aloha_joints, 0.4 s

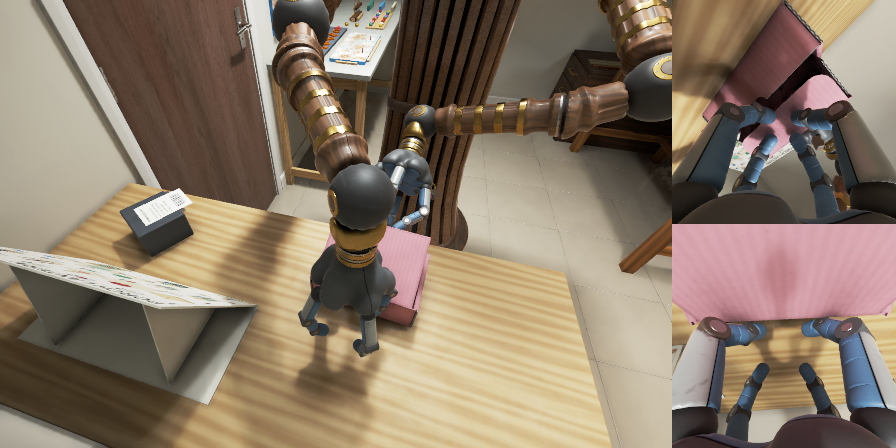R joints 14 74 -91 48 75 -75 -1, 892 -112 860, 9 -1 -100, 80 60 7, 76, tips 0 -48 179, 49 -2 180, 0 48 179, -47 0 179. L joints 18 69 -120 111 -11 -88 19, 689 -85 918, 92 -13 -36, 14 99 0, 35, tips 0 27 175, 29 -1 177, 0 -28 176, -26 0 176. Torso joints 378. Base. Camera 1153 -66 1396, -66 -18 -73, -26 96 0
[0.319, 1.199, -2.103, 1.932, -0.188, -1.543, 0.331, 0.18, 0.000, 0.027, 0.175, 0.029, -0.001, 0.177, 0.000, -0.028, 0.176, -0.026, 0.000, 0.176, 0.251, 1.295, -1.584, 0.839, 1.311, -1.306, -0.016, 0.39, 0.000, -0.048, 0.179, 0.049, -0.002, 0.180, 0.000, 0.048, 0.179, -0.047, 0.000, 0.179, 0.378, 0.000, 0.000, 0.000]

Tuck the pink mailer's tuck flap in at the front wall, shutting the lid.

[0.328, 1.229, -2.047, 1.925, -0.008, -1.466, 0.279, 0.34, 0.000, 0.044, 0.178, 0.043, 0.000, 0.179, 0.000, -0.044, 0.179, -0.044, 0.000, 0.179, 0.253, 1.295, -1.585, 0.844, 1.311, -1.307, -0.022, 0.39, 0.000, -0.048, 0.179, 0.052, -0.005, 0.180, 0.001, 0.048, 0.179, -0.047, 0.000, 0.179, 0.376, 0.000, 0.000, 0.000]
